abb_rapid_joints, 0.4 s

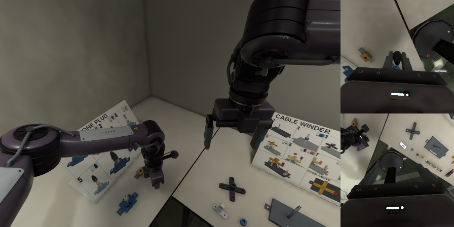R joints 146 35 -117 111 -84 44 157, 416 -155 1218, 0 0 -100, 0 -100 0, 110. L joints 86 17 -106 79 -72 -1 81, 505 62 880, -1 0 -100, -95 -32 1, 23. Torso joints 781. Base. Camera 144 -1 1508, 81 0 -58, 0 -100 0
T_ROB_R: MoveAbsJ [146.4,34.8,-116.6,110.7,-83.8,44.5,157.4], vmax, fine, tool0;
T_ROB_R: g_MoveTo 110.0;
T_ROB_L: MoveAbsJ [85.8,17.1,-106.3,79.3,-72.2,-0.6,81.5], vmax, fine, tool0;
T_ROB_L: g_MoveTo 23.1;
Set_torso [780.7];
Set_base [0.0,0.0,0.0];

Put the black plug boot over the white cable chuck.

T_ROB_R: MoveAbsJ [146.3,34.8,-116.6,110.8,-83.8,44.4,157.5], vmax, fine, tool0;
T_ROB_L: MoveAbsJ [89.9,19.1,-108.8,83.9,-71.3,1.7,95.4], vmax, fine, tool0;
T_ROB_L: g_MoveTo 0.0;
Set_base [0.1,-0.1,0.0];
